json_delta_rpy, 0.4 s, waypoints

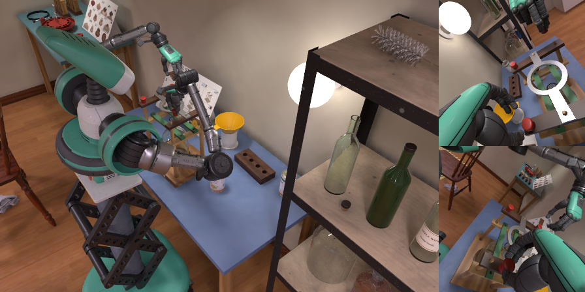R 310 2 1150, 2 -1 -100, 8 100 -1, 17, tips 15 32 124, 23 63 125, 7 64 125, -10 43 56, -22 42 50. L 443 243 1146, 0 1 -100, -27 96 1, 36, tips 15 -21 124, 24 -72 125, 7 -73 125, -10 -40 66, -21 -40 59. Base. Camera -300 -1093 2045, 46 60 -66, 80 -60 1

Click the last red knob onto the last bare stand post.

{"right": {"position": {"x": -16.8, "y": 18.4, "z": -33.2}, "rotation": {"roll": 0.5, "pitch": 0.7, "yaw": 5.3}, "grip": 0.02, "thumb": {"thumb_x": 3.1, "thumb_y": 24.4, "thumb_z": -9.2}, "index": {"index_x": -2.1, "index_y": -13.8, "index_z": -4.9}, "middle": {"middle_x": -1.1, "middle_y": -12.8, "middle_z": -5.3}, "ring": {"ring_x": -0.1, "ring_y": 0.2, "ring_z": -0.1}, "little": {"little_x": 0.4, "little_y": 0.0, "little_z": -0.1}}, "left": {"position": {"x": 0.0, "y": -0.4, "z": 0.1}, "thumb": {"thumb_x": 0.1, "thumb_y": 0.6, "thumb_z": 0.0}, "index": {"index_x": -0.1, "index_y": 0.7, "index_z": 0.0}, "middle": {"middle_x": 0.0, "middle_y": -0.1, "middle_z": 0.0}, "ring": {"ring_x": 0.0, "ring_y": 0.0, "ring_z": 0.2}, "little": {"little_x": 0.3, "little_y": 0.0, "little_z": 0.0}}}
